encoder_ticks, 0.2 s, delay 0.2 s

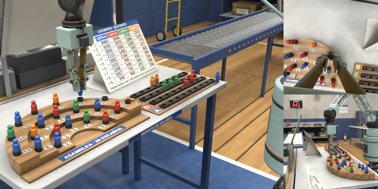R joints -35 48 85 0 48 35, 758 500 959, -1 -1 -100, 0 -100 1, 20. Torso joints 150. Base. Camera -308 1374 1487, 59 -71 -39, -76 -64 0
1655,2591,3012,2044,2599,2443,20,150,0,0,2048

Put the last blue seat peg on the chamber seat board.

1656,2590,3022,2049,2581,2438,11,150,0,0,2048
